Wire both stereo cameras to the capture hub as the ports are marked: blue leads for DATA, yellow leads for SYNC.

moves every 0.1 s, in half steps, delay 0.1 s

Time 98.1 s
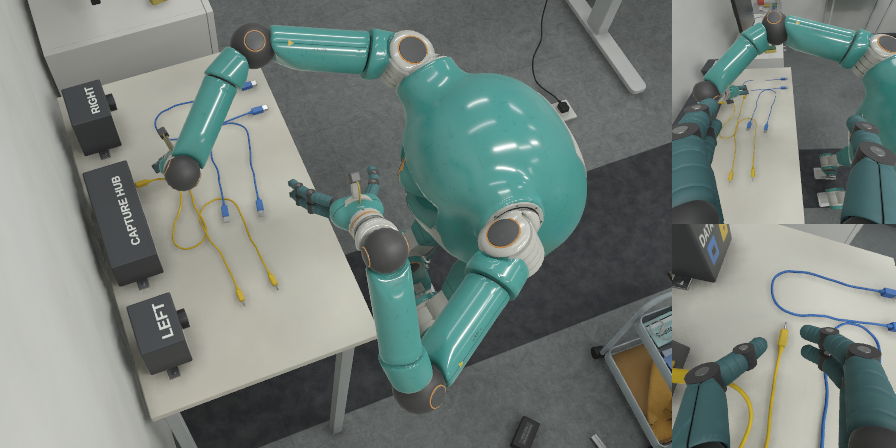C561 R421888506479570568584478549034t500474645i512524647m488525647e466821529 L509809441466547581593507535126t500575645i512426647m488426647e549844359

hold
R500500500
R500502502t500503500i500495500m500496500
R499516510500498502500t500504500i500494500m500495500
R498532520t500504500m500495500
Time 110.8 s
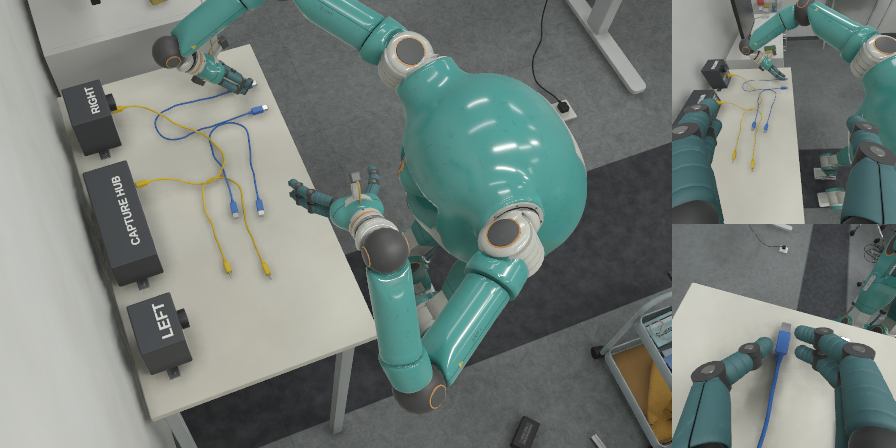C561 R453896564563573528559479422019t500481644i512518646m488517646e479821576 L509809441466547581593507535126t500575645i512426647m488426647e549844359

R500514500t500502501i500497501
Rt500503501i500496501m500496501
Rt500504500i500496500m500495500
R500502500t500504500i500495500m500495500
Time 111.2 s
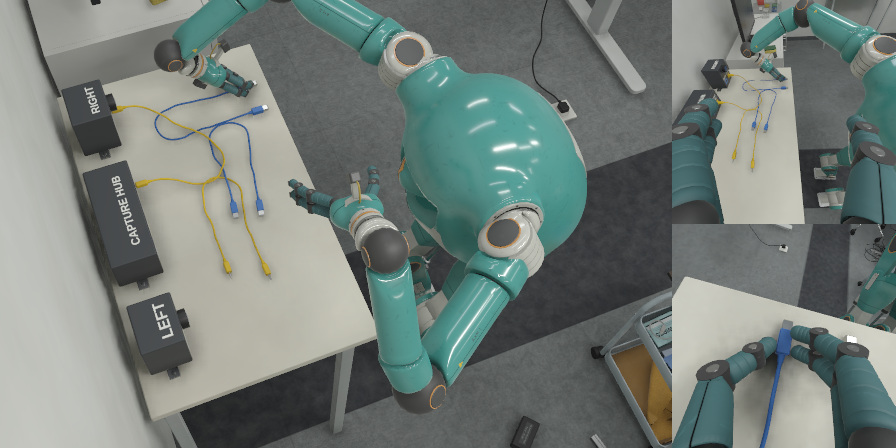C561 R453898564563573527559479422013t500484645i512514647m488514647e478822576 L509809441466547581593507535126t500575645i512426647m488426647e549844359

Rt500505500i500494500m500494500
Rt500499500i500495500m500498499
Ri500495500
Rt500507497i500495498m500492497
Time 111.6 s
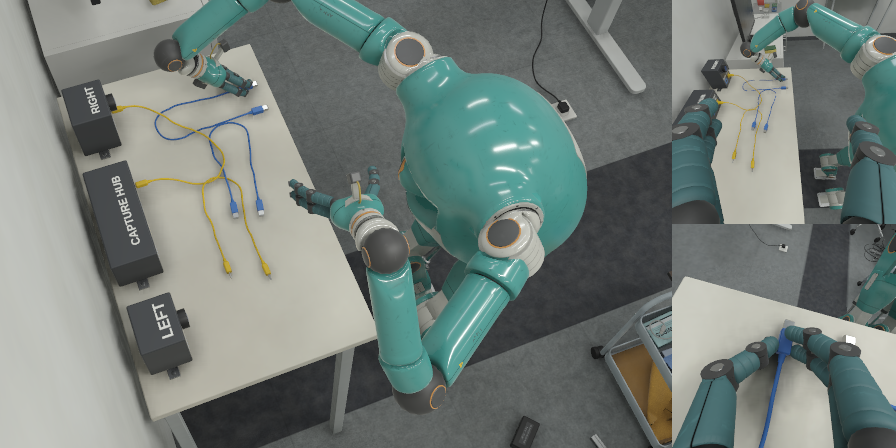C561 R453898564563573527559479422008t500485646i512508647m488513648e478822576 L509809441466547581593507535126t500575645i512426647m488426647e549844359

Rt500522490i500486493m500482493
Rt500533480i500477486m500471485
Rt500533478i500477486m500466482
R500502500t500530480i500483489m500465481
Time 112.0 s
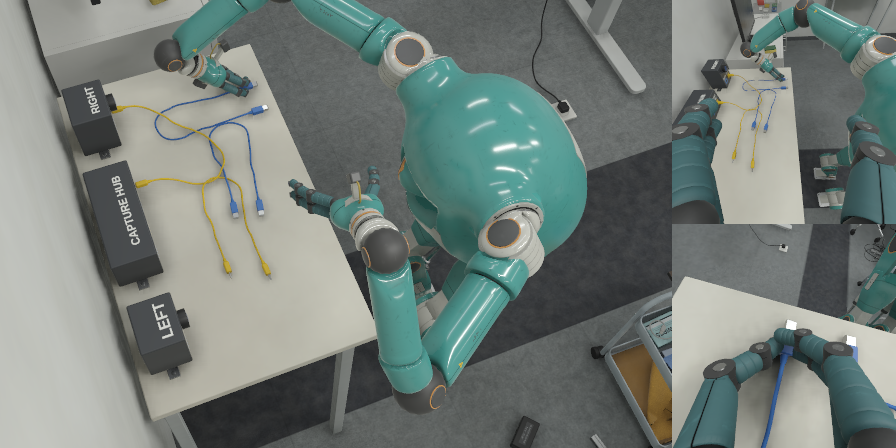C561 R453898564563573527559479422000t500492643i512497641m488514647e478822576 L509809441466547581593507535126t500575645i512426647m488426647e549844359

R500498500502498500500i500486491m500465480
R500484500500488500500t500528482e502486498
R500464496500478500500t500526484i500488493m500466481
R499456488498470498500t500521488i500492495m500470484
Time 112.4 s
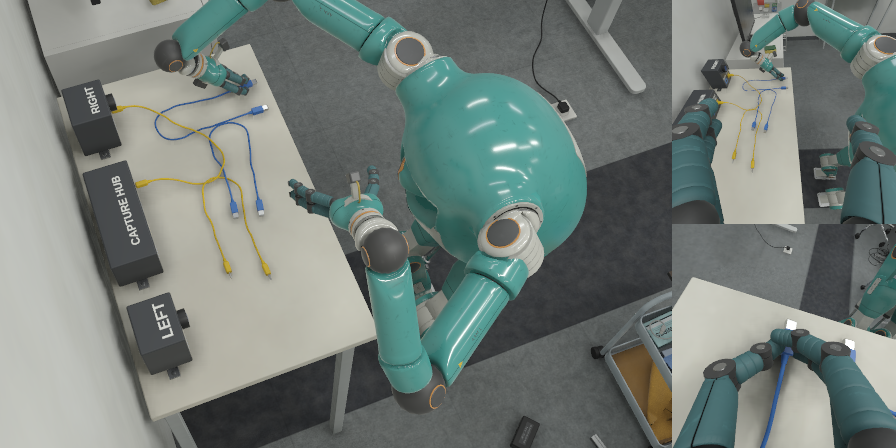C561 R453895564561573531563479426000t500492643i512495641m488514648e478821575 L509809441466547581593507535126t500575645i512426647m488426647e549844359

R496458478498462498500t500516493i500496498m500474488
R486470459500454496500t500510496i500501500m500478490
R480482442500448496500
R477488434498446496500i500499499
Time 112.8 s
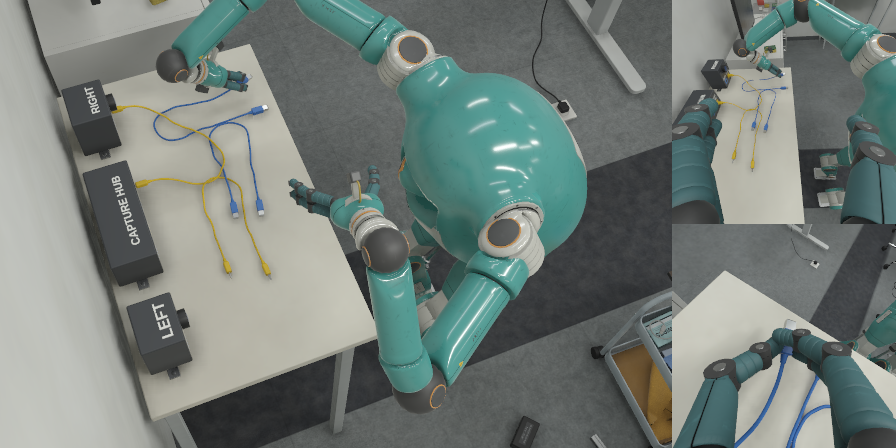C561 R451888558550572548583477449000t500491644i512497642m488514648e478817573 L509809441466547581593507535126t500575645i512426647m488426647e549844359

R477490434498444496500
R477492436500444496500e481486448
R477492436498446496500
R479494436498446496500
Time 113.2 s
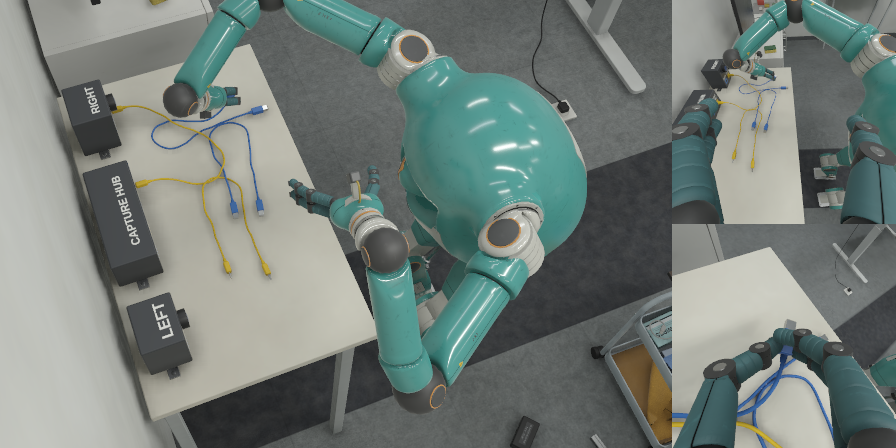C561 R446885544527572564596474488000t500491644i512498642m488514648e473814562 L509809441466547581593507535126t500575645i512426647m488426647e549844359

R480496440500444496500
R480496444500444498500
R480498444500444498500
R482498446502446496500
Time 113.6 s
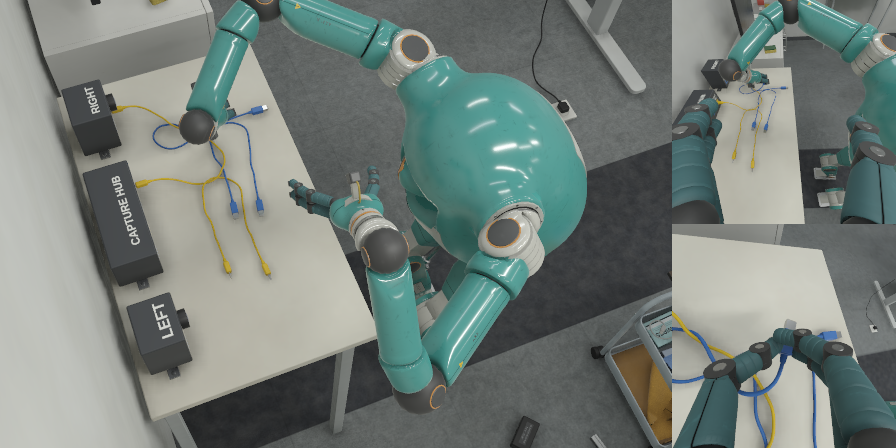C561 R441884531500572570591471529000t500491644i512498642m488514648e471813553 L509809441466547581593507535126t500575645i512426647m488426647e549844359

R483498448502446496500
R483500448502444498500e500486478
R483500449502444498500e500488480
R483500451502446496500e501490488
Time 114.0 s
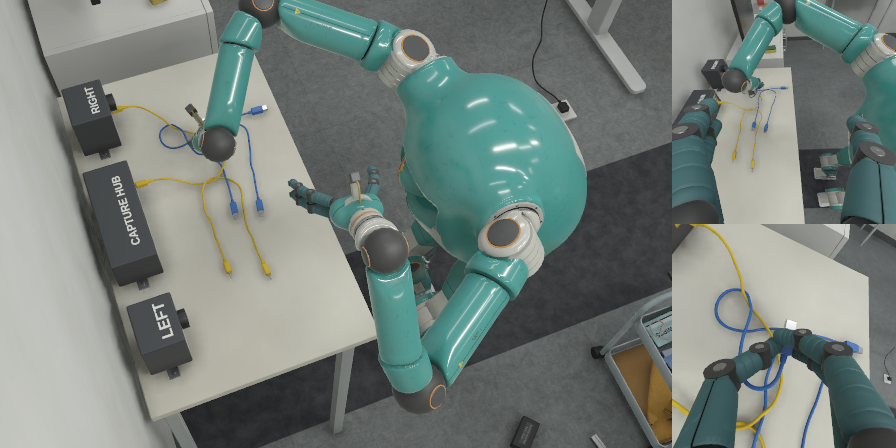C561 R436884519473571565570468564000t500490644i512498642m488514648e470811547 L509809441466547581593507535126t500575645i512426647m488426647e549844359

R483500449502446496500e501490490
R483502449502444498500
R483502449502444498500
R481500452502444498500t500513494i500497498m500477489
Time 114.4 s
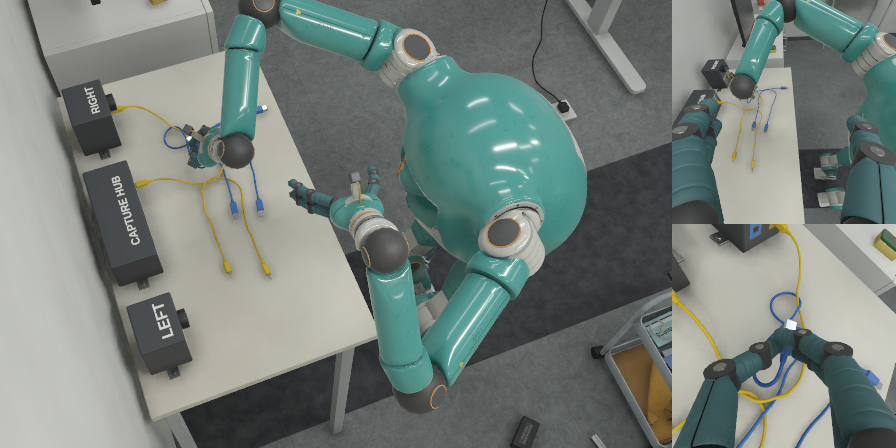C561 R432884507450571550537466586000t500490644i512498642m488514648e470809545 L509809441466547581593507535126t500575645i512426647m488426647e549844359

R481500452502444500500
R481502452502444500500t500511495i500498499m500478489
R481502452504444500500
R481504452504444500500e505492514
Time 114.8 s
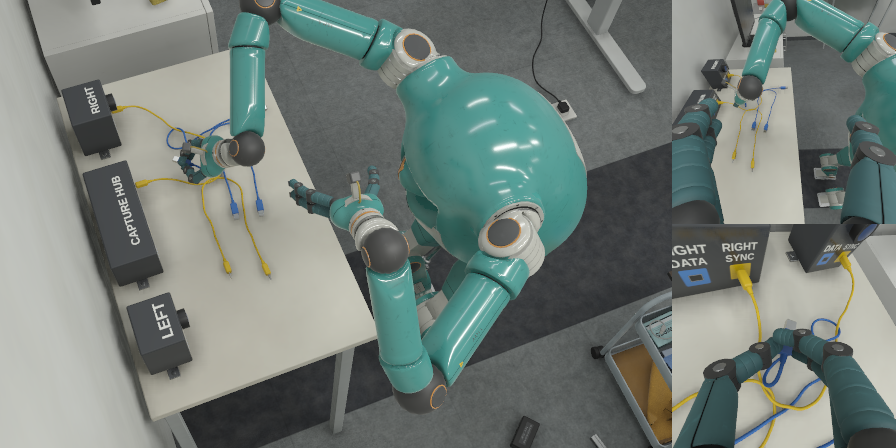C561 R427885496434570526498463593000t500490644i512498642m488514647e471808547 L509809441466547581593507535126t500575645i512426647m488426647e549844359

R479504454502446500500m500478490
R479502452502444500500t500514493i500497498m500477489
R479504454504446500500t500512495i500498499m500479490
R476512460504456502500
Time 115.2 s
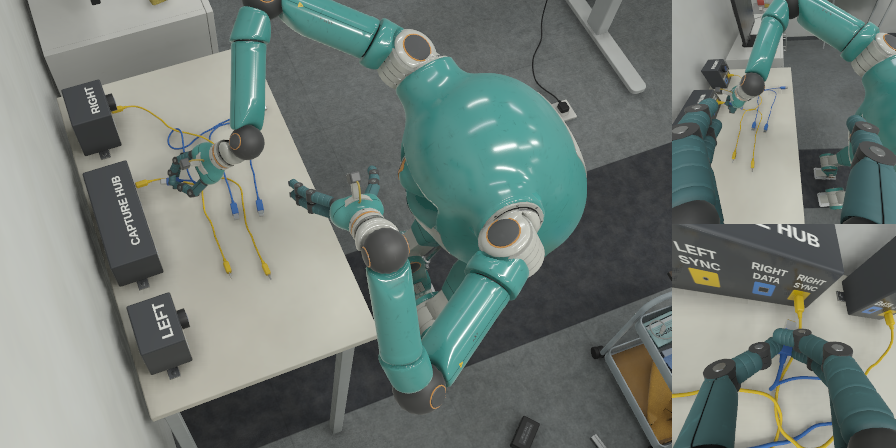C561 R423885484429570499460461583000t500490644i512497641m488513647e471808550 L509809441466547581593507535126t500575645i512426647m488426647e549844359

R474520466502466502500m500478490
R473528477500480500500
R476528486
R485518493
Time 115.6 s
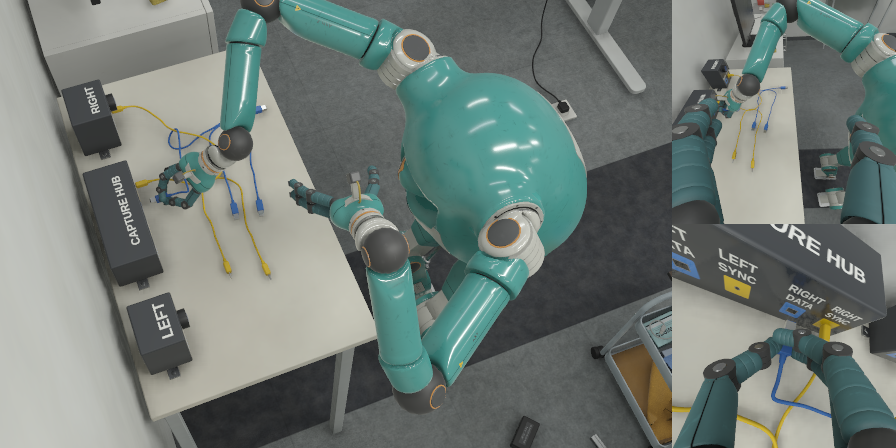C561 R417890477430570485444459572000t500490645i512497642m488513647e471811551 L509809441466547581593507535126t500575645i512426647m488426647e549844359

hold
hold
hold
hold
R498502502496500500500
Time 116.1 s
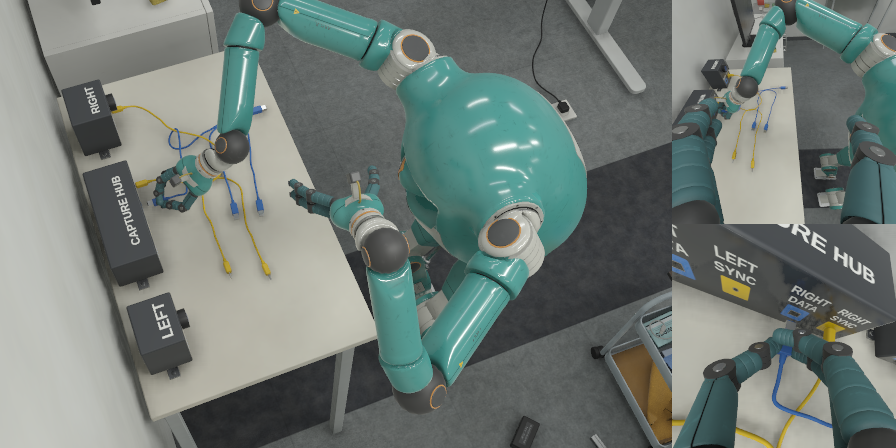C561 R416892477430570485444459572000t500490645i512497642m488513647e470813549 L509809441466547581593507535126t500575645i512426647m488426647e549844359

R496502502492498501500
R492500503492498501500
R490498501492498501500
R490500499
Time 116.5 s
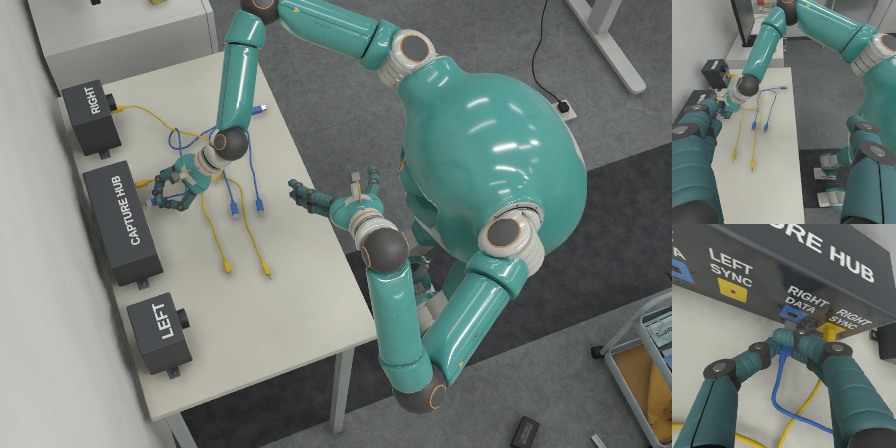C561 R415892477430569480443463573000t500490645i512497642m488513647e470813552 L509809441466547581593507535126t500575645i512426647m488426647e549844359

R490502497
R489500493500500502500
R489500493504500504500e496498480
R487502493506502503500e496496476
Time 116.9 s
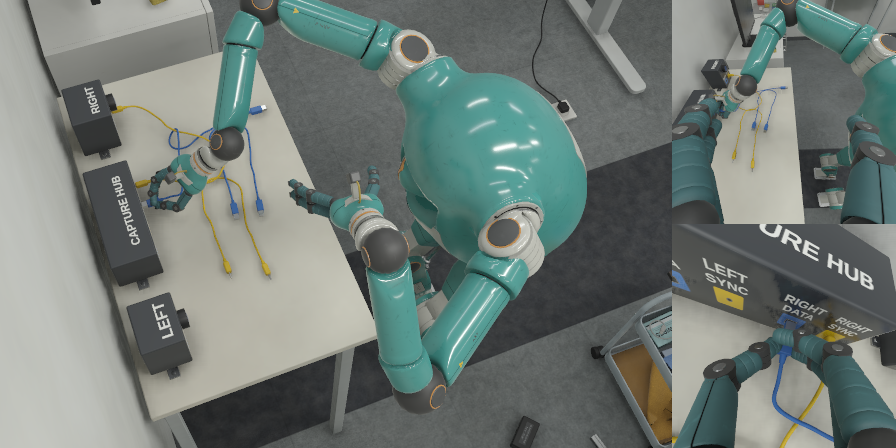C561 R413892476429568480443463573000t500490645i512497642m488513647e470814552 L509809441466547581593507535126t500575645i512426647m488426647e549844359

R487502493506502503500e496498476
R485502493506502503500t500516492i500496498m500476488
R485500493506502501500t500519490i500493496m500473486
R485500495504500502500t500522488i500491495m500470484
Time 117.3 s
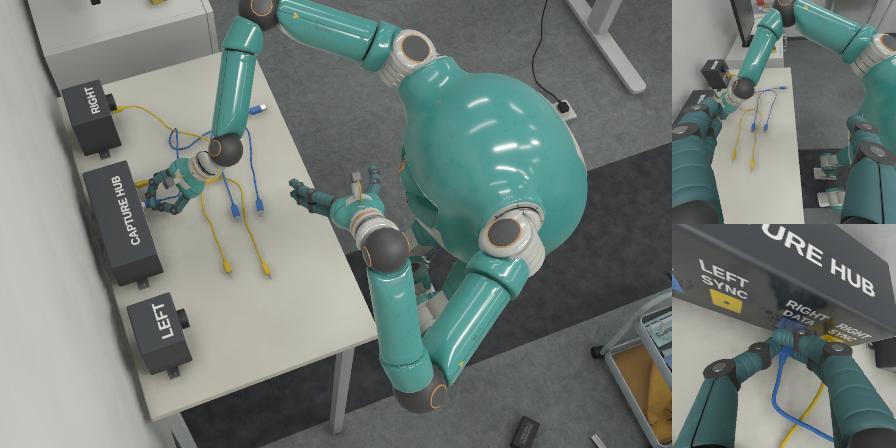C561 R411892475428568484445458572000t500490644i512497641m488513647e469814547 L509809441466547581593507535126t500575645i512426647m488426647e549844359

R485502495t500525486i500489493m500468482
R483502496502500502500t500528483i500487492m500465479
R483502494t500529482i500487491m500464478
R481502494502500504500
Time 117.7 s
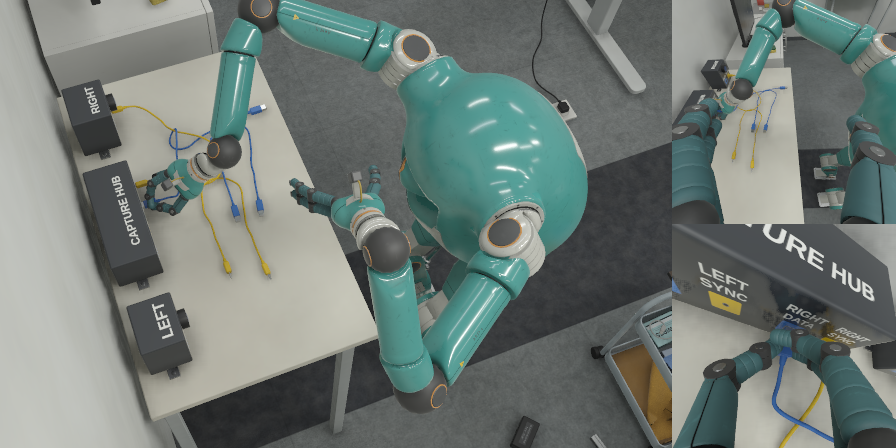C561 R411892475428568486445457571000t500491644i512495640m488513647e469813546 L510809441466547581593507535126t500575645i512426647m488426647e549844359

R479504494
R483504496
R486504497t500531479m500468483
R492504499
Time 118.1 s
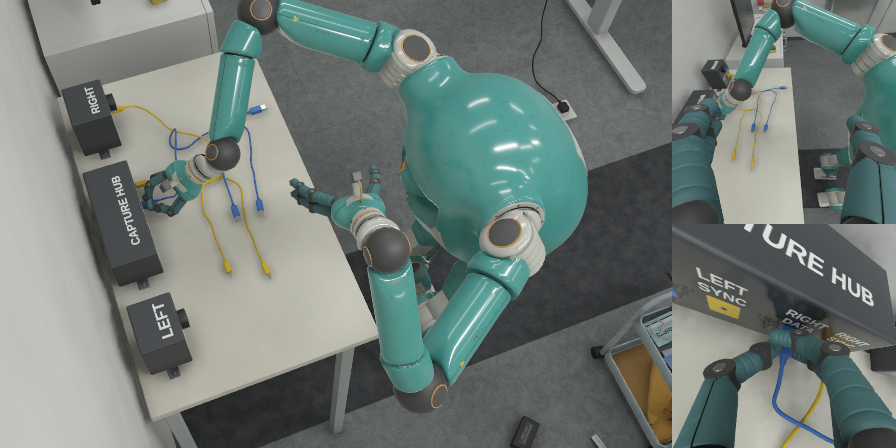C561 R410892475427567486445455571000t500491644i512494640m488513647e469814544 L510809441466547581593507535126t500575645i512426647m488426647e549844359

R496504500
hold
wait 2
R498502502
R500502504t500523486i500491494m500474488
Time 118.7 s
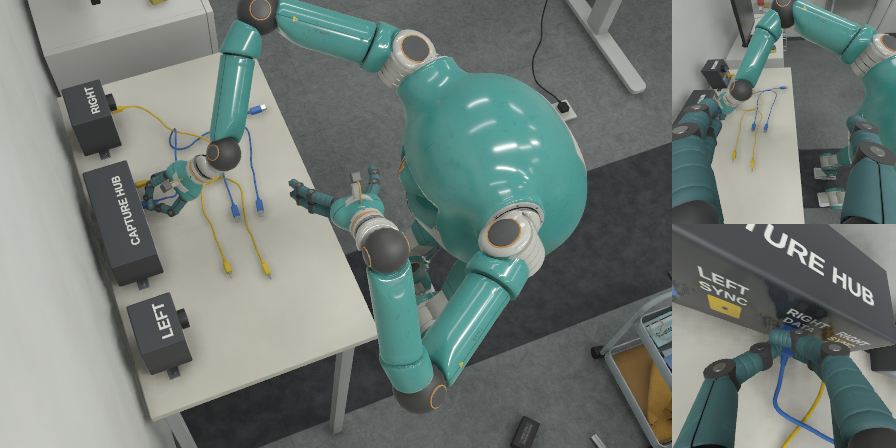C561 R410892475427567486446455571000t500492643i512494640m488514647e469814545 L509809441466547581593507535126t500575645i512426647m488426647e549844359

Rt500508496i500497498m500490497
R499504506t500499500i500501500m500501500
R497502506t500498500i500502500m500502500
R497502506t500497500i500503500m500503500
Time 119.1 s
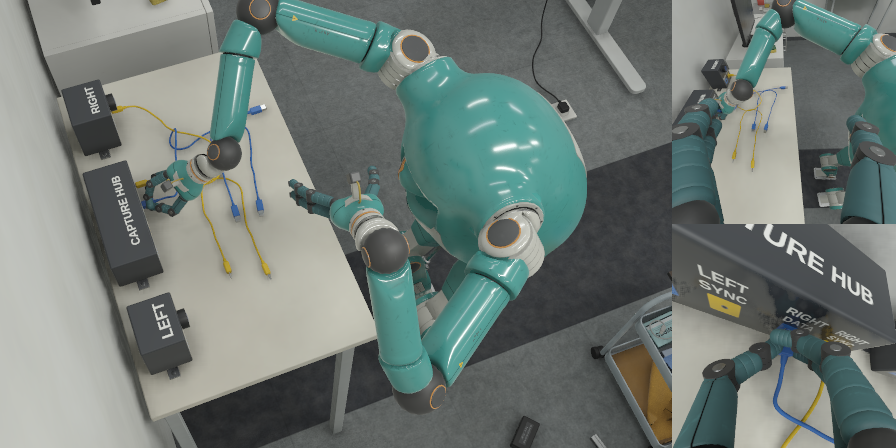C561 R410892475427567486446455571000t500490644i512495640m488515648e469814545 L509809441466547581593507535126t500575645i512426647m488426647e549844359

R497500506t500497499i500504500m500504499
R499494508t500489501i500518504m500507499
R511480509t500488501i500520505m500504499
R525466511500502500500t500490502i500517505m500501500
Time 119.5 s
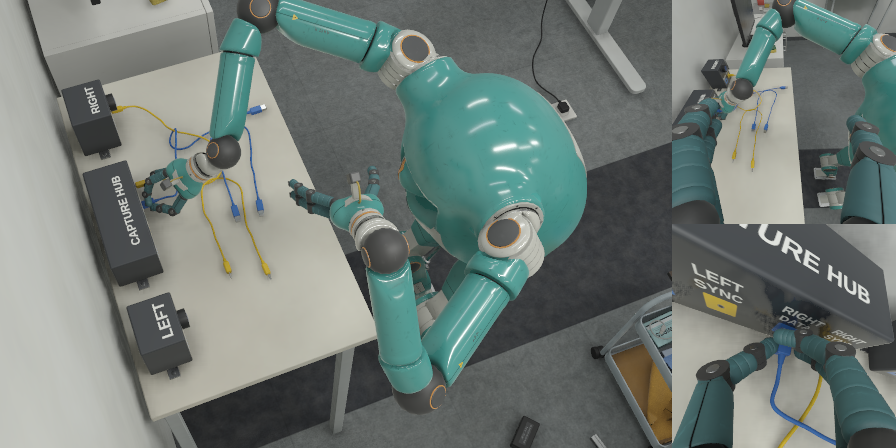C561 R410891476427567486446455571009t500484644i512501641m488519647e469813546 L509809441466547581593507535126t500575645i512426647m488426647e549844359

R538452518500510500500t500492501i500515503m500504500
R545446526498522500500t500497501i500510502
R539464532496536500500i500508501e510470495
R530486535496548498500t500501500e500486476
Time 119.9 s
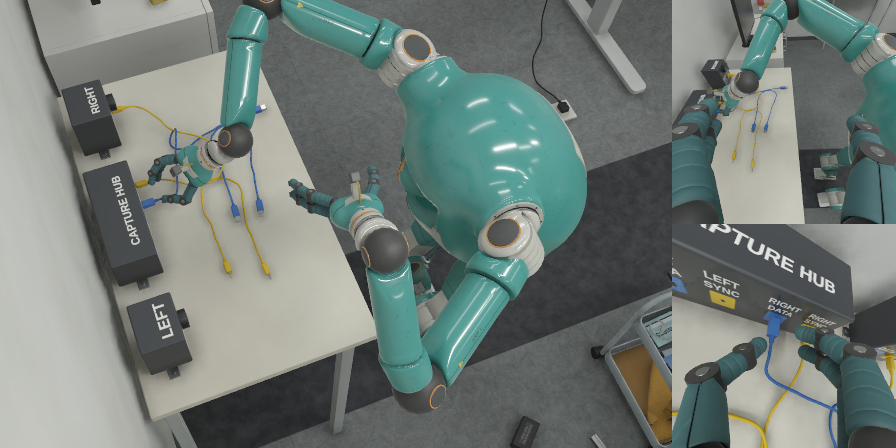C561 R417882481426567492452456576032t500473646i512521646m488523647e472808551 L509809441466547581593507535126t500575645i512426647m488426647e549844359

R524494534496554498500e495496466
R522496534496556498500e495496466
R522496534496556498500
R522496534496554500500
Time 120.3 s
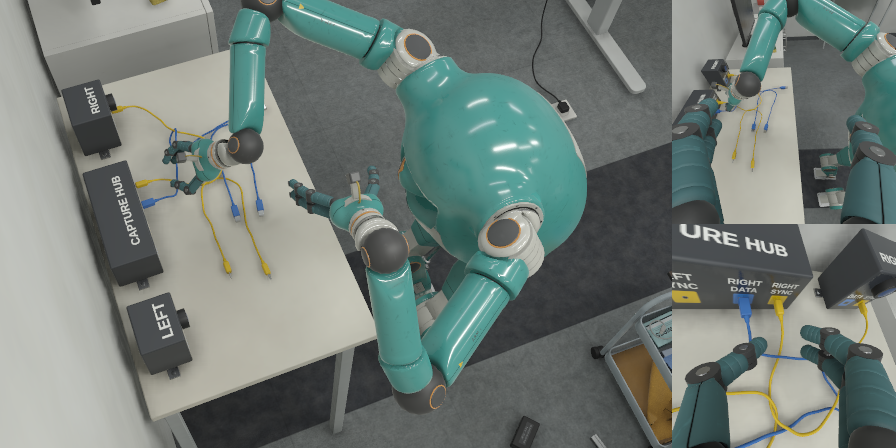C561 R423880489428567518484459590034t500474646i512525646m488525647e471805545 L509809441466547581593507535126t500575645i512426647m488426647e549844359

R522498536496554500500
R520498536496556500500
R520498536496556500500
R522498536498554500500e498500484
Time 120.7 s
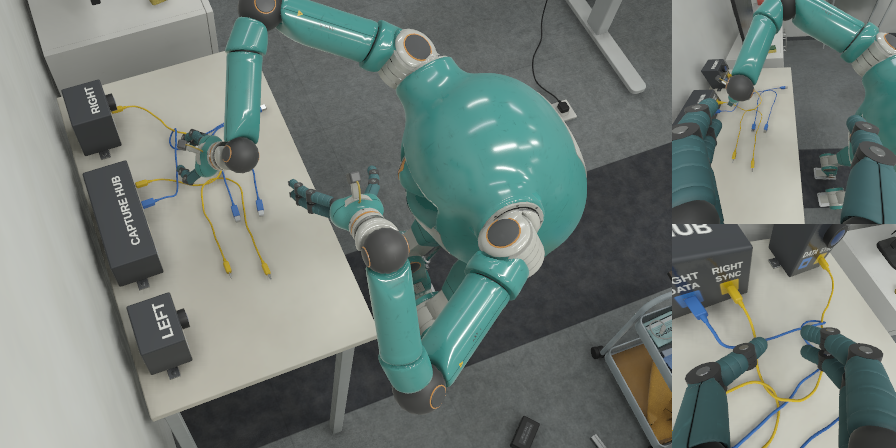C561 R428879498441568544523462590034t500474646i512525646m488525647e470807540 L509809441466547581593507535126t500575645i512426647m488426647e549844359

R520498538498554502500
R520498536496554502500
R520502538496554502500e501496492
R520500538498554502500e503490492
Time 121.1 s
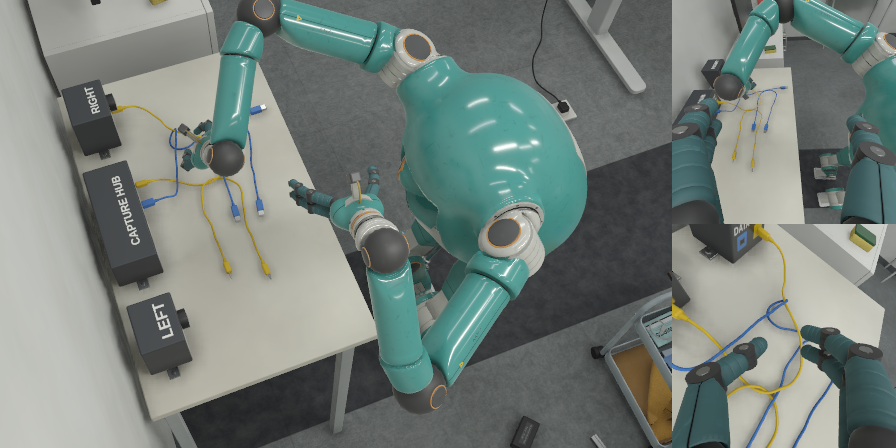C561 R434878506463569562558465573034t500474646i512525646m488525647e470808538 L509809441466547581593507535126t500575645i512426647m488426647e549844359

R520498536498554504500e500500502
R520500538496554504500e503494506
R518504540498554502500e503494506
R518502540498554504500e500504516
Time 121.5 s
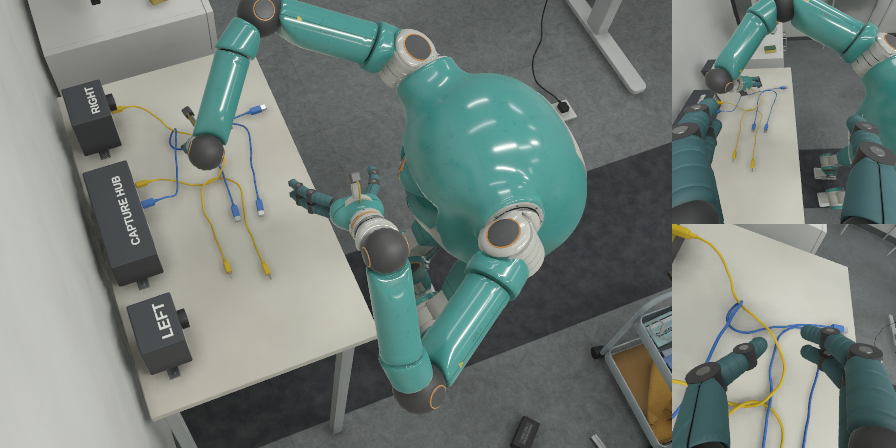C561 R439878515489570571584468544034t500474646i512525646m488525647e470806538 L509809441466547581593507535126t500575645i512426647m488426647e549844359

R520504540498556504500e498510524
R520508542498556504500e499510526
R520510542500554504500
R520512540500554504500
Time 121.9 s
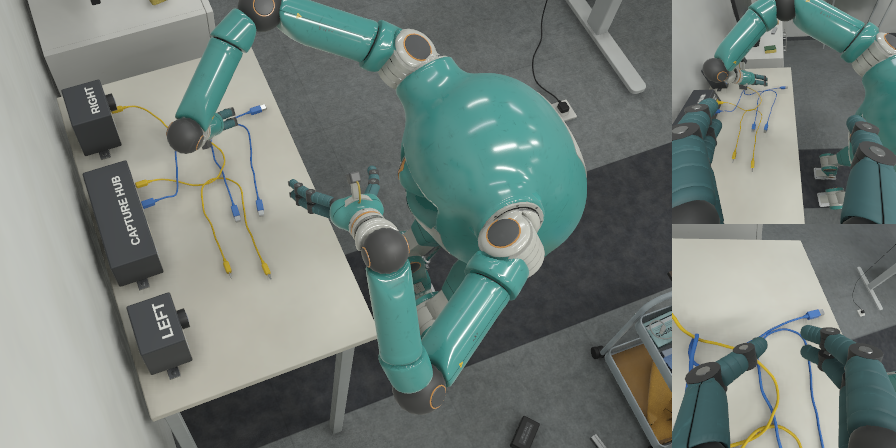C561 R444879524517571568596472506034t500474646i512525646m488525647e470807542 L509809441466547581593507535126t500575645i512426647m488426647e549844359

R520514540500554504500
R520518542500554504500
R523520544502554504500
R523520544502554504500
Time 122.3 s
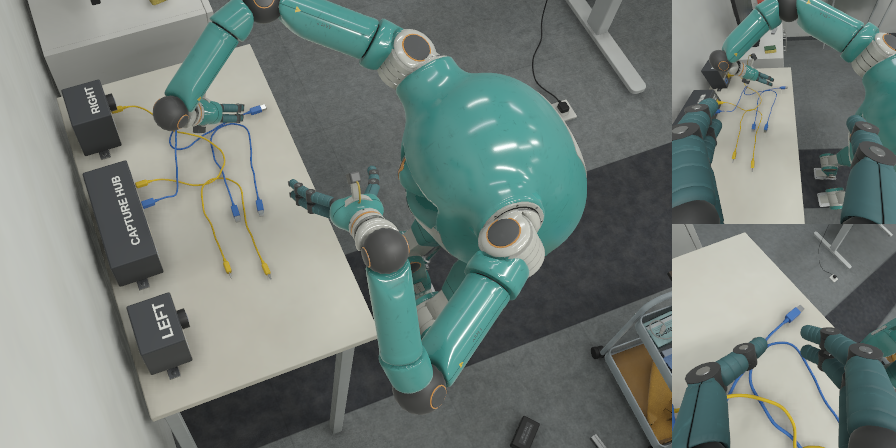C561 R449882533541572556591475466034t500474646i512525646m488525647e471810551 L509809441466547581593507535126t500575645i512426647m488426647e549844359

R522520542502554504500
R520518540500552504500
R517514532500542504500
R512510523500530502500
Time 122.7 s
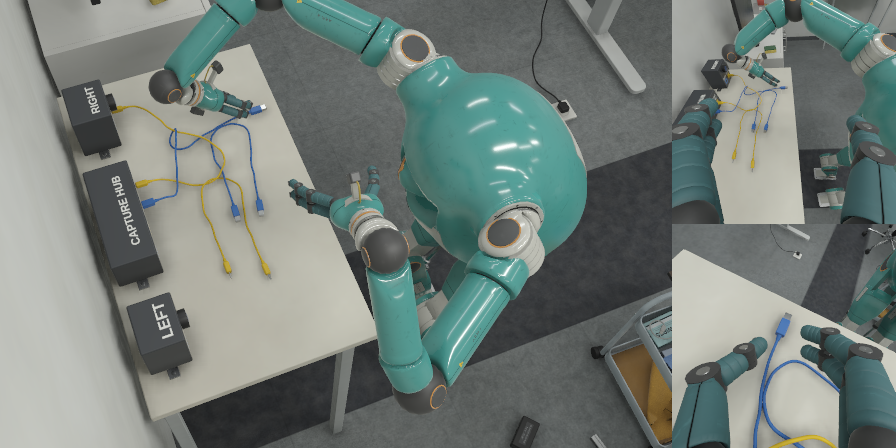C561 R454887542558572537570478432034t500474646i512525646m488525647e474813562 L509809441466547581593507535126t500575645i512426647m488426647e549844359

R505506512500514500500
R500502504
hold
hold
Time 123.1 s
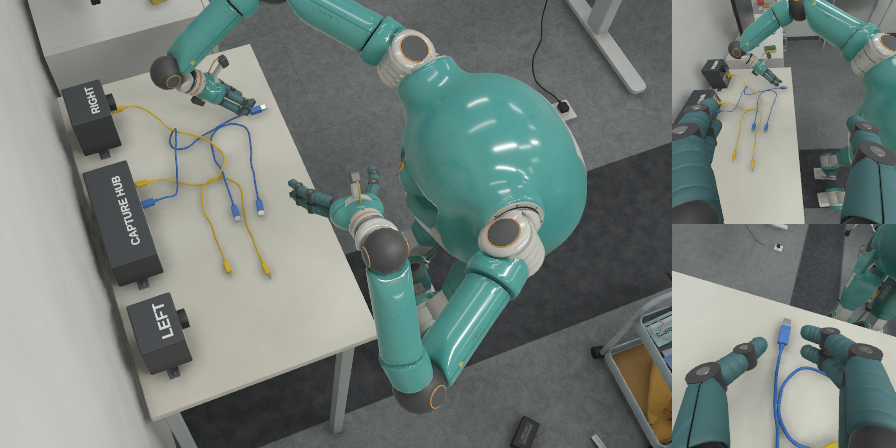C561 R455888545562573528560478423034t500474646i512525646m488525647e475814567 L509809441466547581593507535126t500575645i512426647m488426647e549844359

R510514503502500500500t500504500i500496500m500496500
R521528506t500505500m500495500
R525534506t500505500i500495500m500495500
R521532504t500505500i500495500m500495500
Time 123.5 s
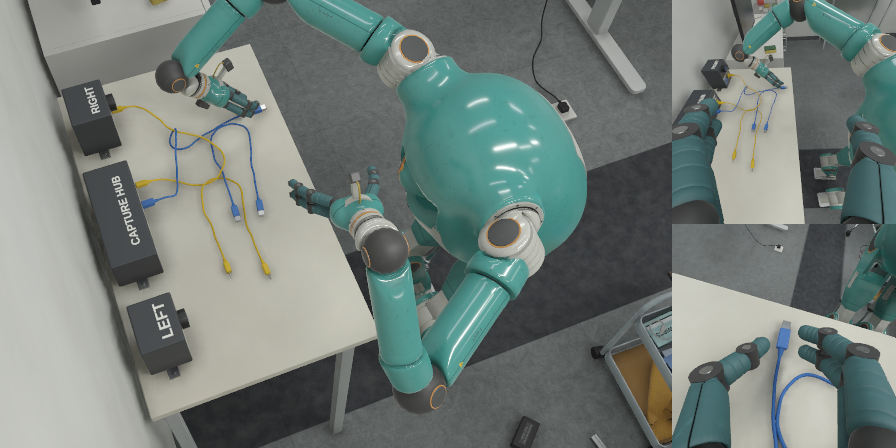C561 R458892546562573529560479423027t500478646i512522646m488522647e475815568 L509809441466547581593507535126t500575645i512426647m488426647e549844359

R512530503t500505500i500496500m500495500
R504522502t500505500i500495500m500495500
R500514502t500505500i500495500m500495500
Rt500505500m500495500
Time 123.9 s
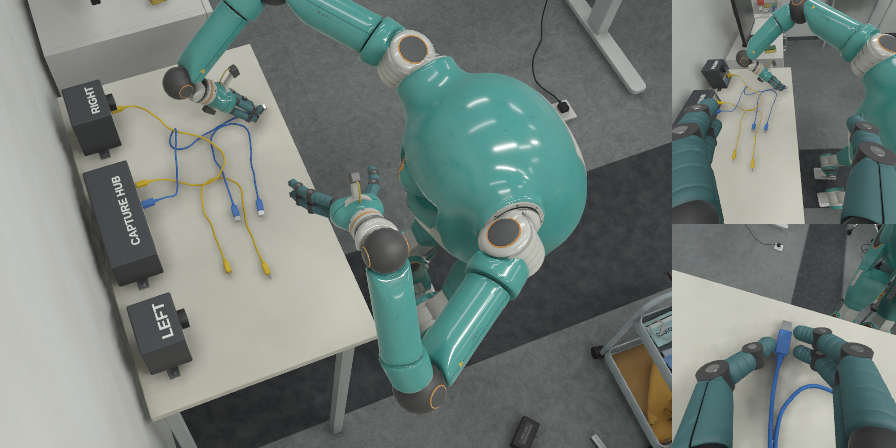C561 R460898546562572529560479423016t500483646i512517646m488516647e475817569 L509809441466547581593507535126t500575645i512426647m488426647e549844359

Rt500505500i500495500m500495500
R500502500t500505500i500495500m500494500
Rt500500499i500495500m500498499
Rt500499500i500495500
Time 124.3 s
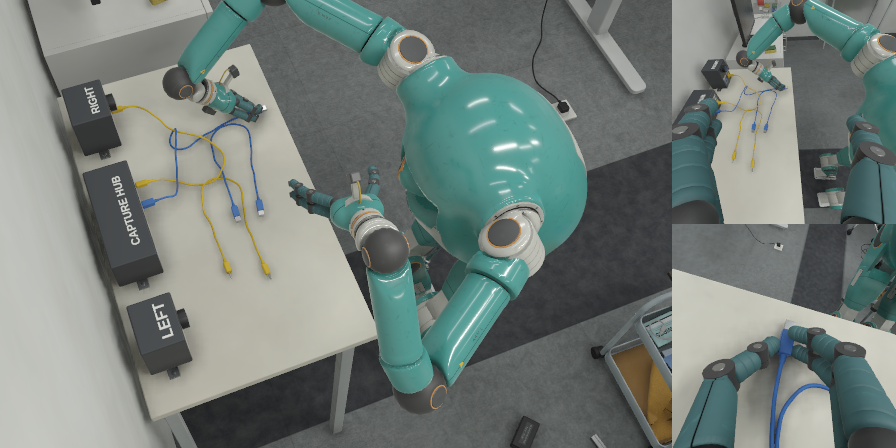C561 R460898546562573529560479423008t500488646i512511647m488514648e475817568 L509809441466547581593507535126t500575645i512426647m488426647e549844359

Ri500495500
R500502500i500495500
Rt500507497i500496498m500494498
Rt500521489i500487493m500483493
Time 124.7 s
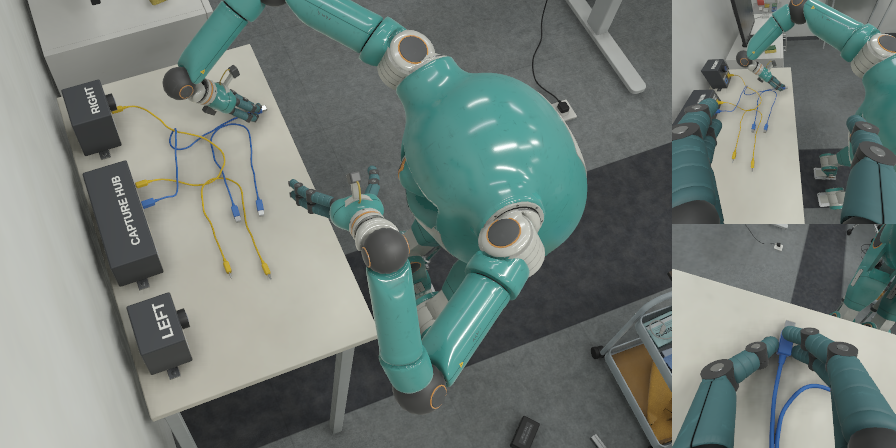C561 R461898546563572529560479423007t500486646i512506647m488515647e475817568 L509809441466547581593507535126t500575645i512426647m488426647e549844359

Rt500532479i500478486m500473486
Rt500532478i500478486m500469483
Rt500529481i500483489m500467483
Rt500527482m500467482
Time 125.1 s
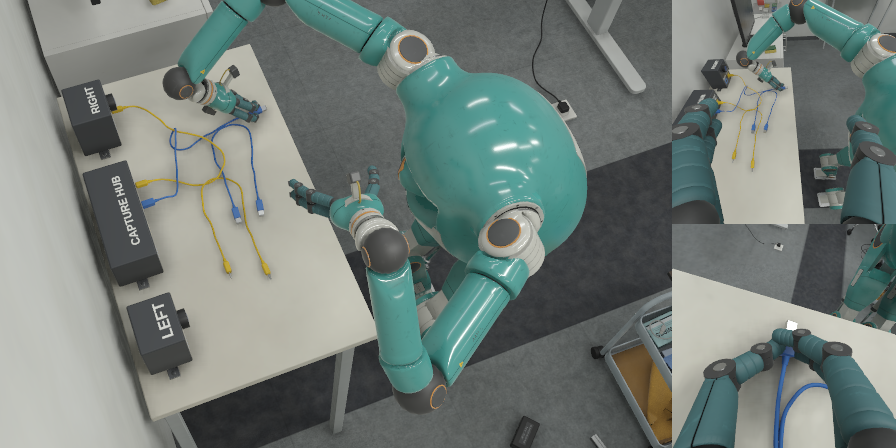C561 R460898546563572529560479423000t500493642i512496641m488515647e475817568 L509809441466547581593507535126t500575645i512426647m488426647e549844359

R500498500500498500500t500527483i500486491
R500482498500490500500
R500464498500480500500t500525485i500487492m500468483
R496456496498470498500t500520489i500491495m500472486
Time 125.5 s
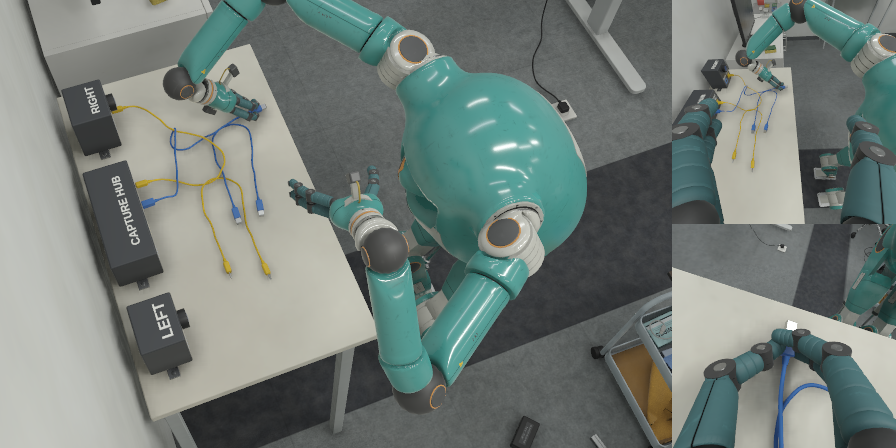C561 R460895546561573532564479426000t500493642i512496641m488515647e475816568 L509809441466547581593507535126t500575645i512426647m488426647e549844359

R487458493498462496500t500514493i500495498m500476489
R473470489500454496500t500509497i500499500m500481492
R462482486500448498500
R458488486498444496500
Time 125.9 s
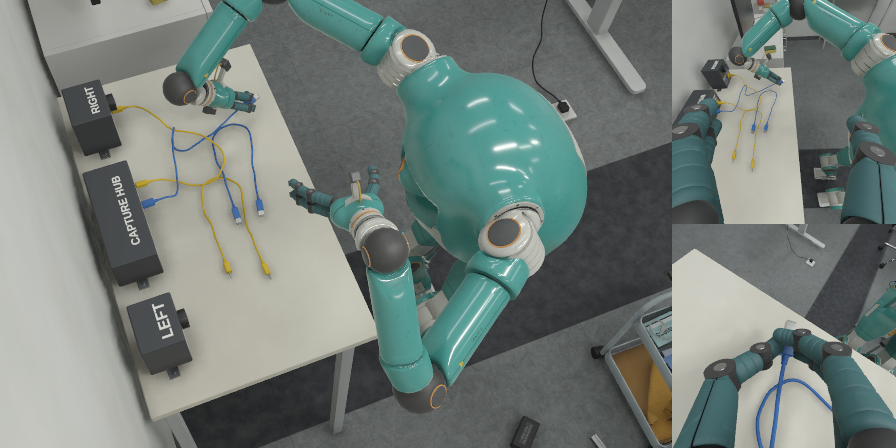C561 R456888545550572549583477450000t500491644i512498642m488515647e475813566 L509809441466547581593507535126t500575645i512426647m488426647e549844359

R456490486498444496500t500512495m500481492e488490463
R456490486500446498500e490488465
R456492486500444498500e493492475
R459494488500444496500e498490484
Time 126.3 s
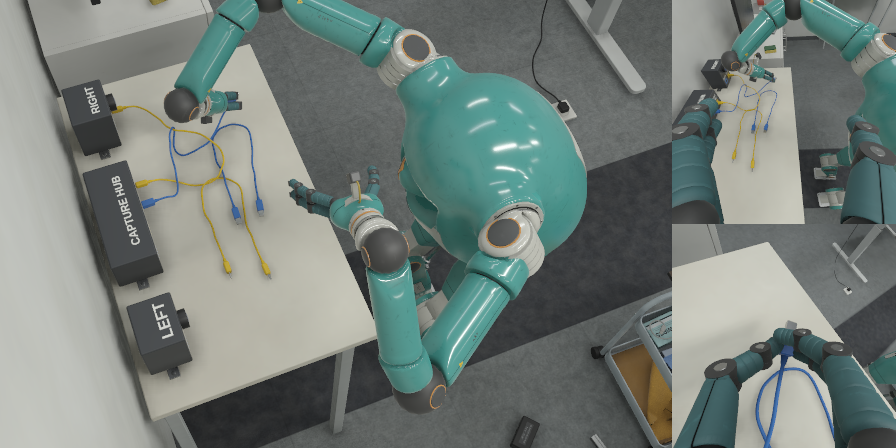C561 R446885542527572565596474489000t500491644i512498642m488515647e473811558 L509809441466547581593507535126t500575645i512426647m488426647e549844359

R461494490500444496500
R463496490500446496500
R465498490500446498500
R465500490502444498500
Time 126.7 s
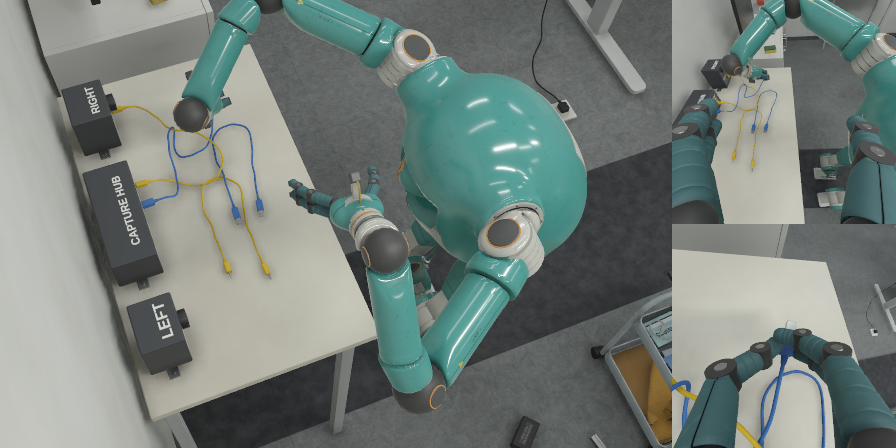C561 R437884540500571570591471529000t500491644i512498642m488515647e472809555 L509809441466547581593507535126t500575645i512426647m488426647e549844359

R465500492502444498500i500496498m500480491
R465500492502446496500
R465498492502446496500
R465500492502444498500e512490523
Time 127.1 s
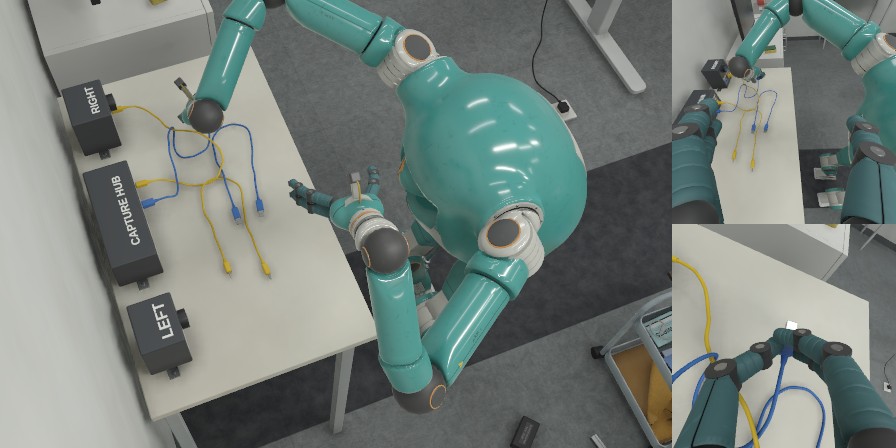C561 R428884537473571565570468564000t500491644i512498642m488515647e474808558 L509809441466547581593507535126t500575645i512426647m488426647e549844359

R467500491502444498500e515490529
R467500493502444498500
R465502494502444498500e519512550
R465502496504446498500e522516554
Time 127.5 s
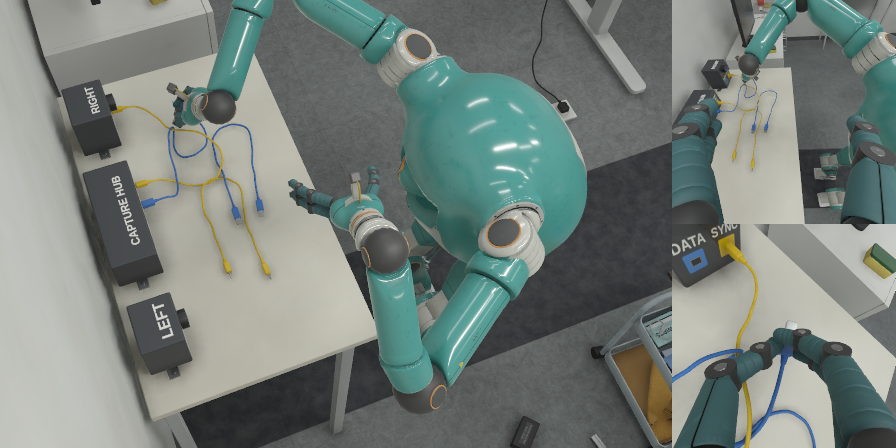C561 R420884535449571549537466586000t500491644i512498642m488515647e477806565 L509809441466547581593507535126t500575645i512426647m488426647e549844359

R463502496504446500500e523510548
R463502494502444500500
R465502494502444500500
R465504496504446500500t500514493i500495497m500478490
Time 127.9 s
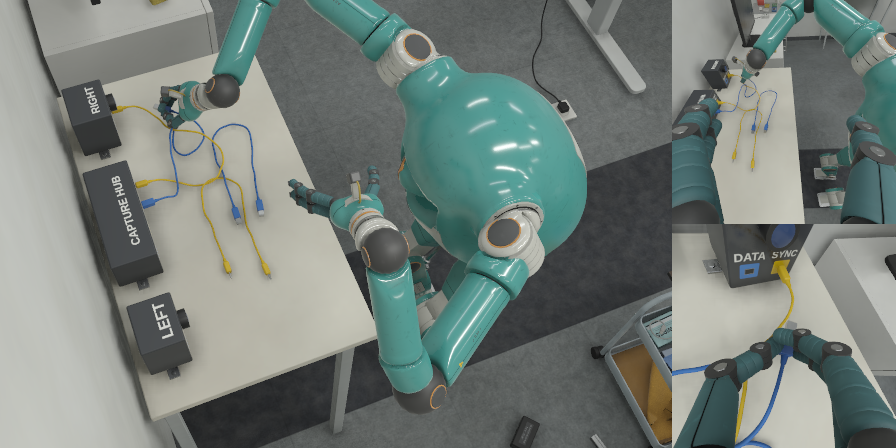C561 R411885533434570526498463593000t500491644i512498642m488515647e482809575 L509809441466547581593507535126t500575645i512426647m488426647e549844359

R463504496504444500500
R461502496504444502500t500514494
R461504496504446502500
R463512494502454500500
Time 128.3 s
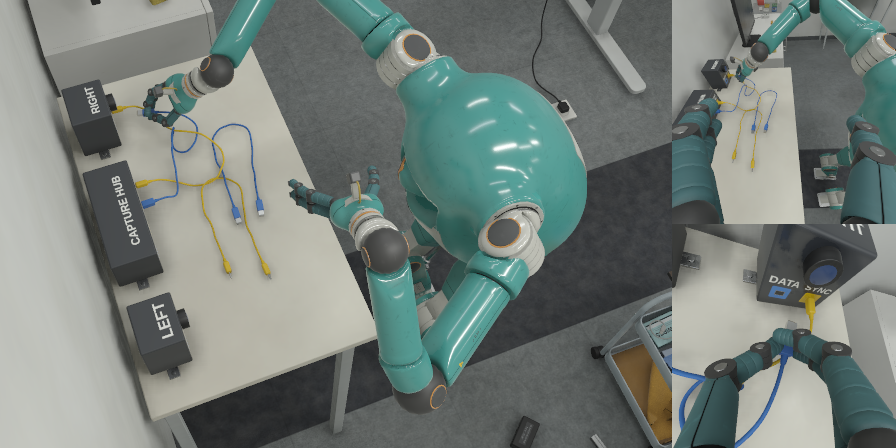C561 R403885531428570499461460583000t500491645i512497642m488515647e487811583 L509809441466547581593507535126t500575645i512426647m488426647e549844359

R463520492502466500500
R469526489502482500500t500512495i500497499m500479491
R475528489500494500500
R485518493
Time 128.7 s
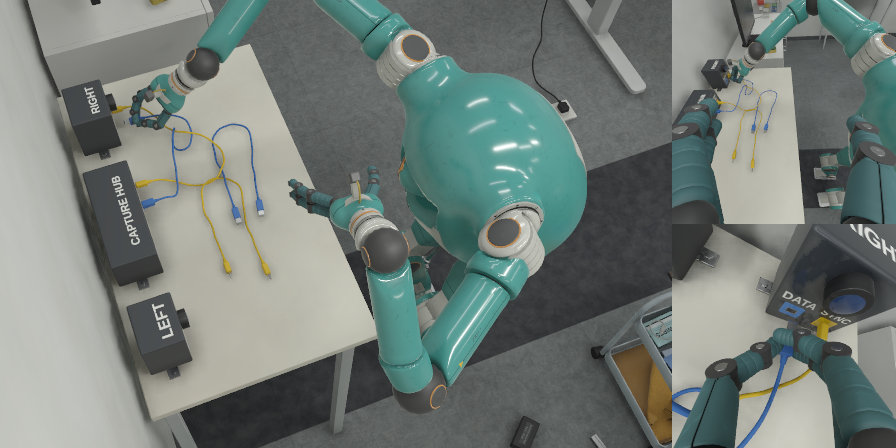C561 R395890529430570485444459572000t500491645i512498643m488514647e486813583 L509809441466547581593507535126t500575645i512426647m488426647e549844359

hold
hold
hold
R498500500496498500500
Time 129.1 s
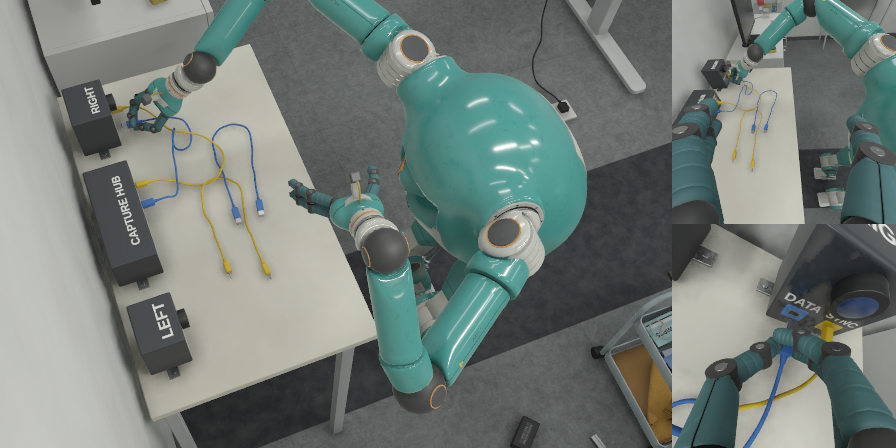C561 R394892528430570485444460572000t500490645i512497643m488514647e484814581 L509809441466547581593507535126t500575645i512426647m488426647e549844359

R496500500492496501500
R496500502490496501500
R496500500490496499500
R494500499494496499500
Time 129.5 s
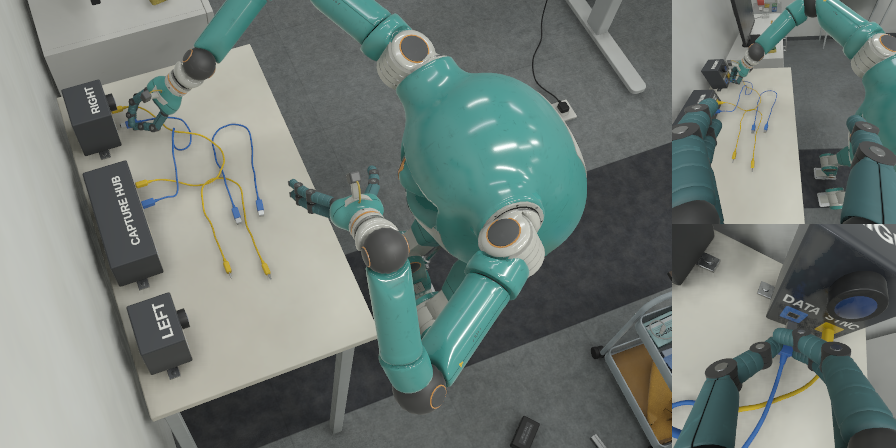C561 R393892528430569479442464573000t500490645i512497643m488514647e485814582 L509809441466547581593507535126t500575645i512426647m488426647e549844359

R490500499496496500500
R490500497
R489500495
R489500495502502502500
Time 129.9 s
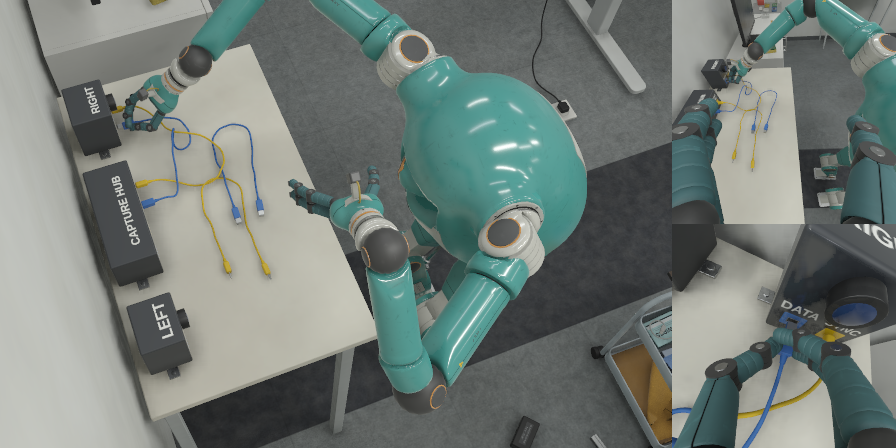C561 R391892528431568476440466573000t500490645i512497643m488514647e484814581 L509809441466547581593507535126t500575645i512426647m488426647e549844359

R489502495506502503500
R489502493508502503500
R487502491508502503500t500516492i500494496m500477489
R487502491506500503500t500520489i500491494m500474487
